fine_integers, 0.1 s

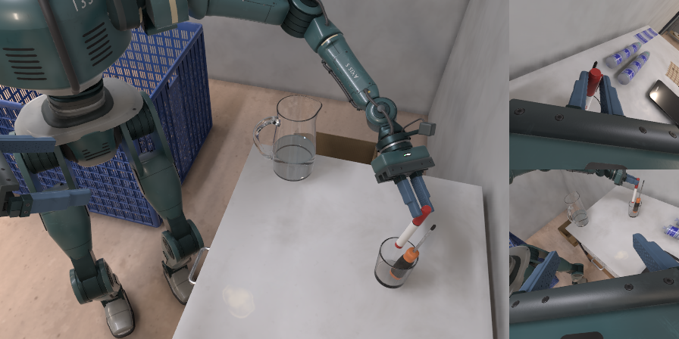R 431 -66 469, -13 85 -51, 99 15 0, 110. L 599 503 214, 90 -17 -41, -11 -98 15, 19. Camera 914 -35 908, -60 32 -73, 48 88 -1
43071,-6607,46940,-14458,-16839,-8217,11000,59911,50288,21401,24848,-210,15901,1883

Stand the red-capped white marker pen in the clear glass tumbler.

43108,-6596,46925,-14459,-16839,-8212,11000,59845,50352,17992,24848,-194,15924,0
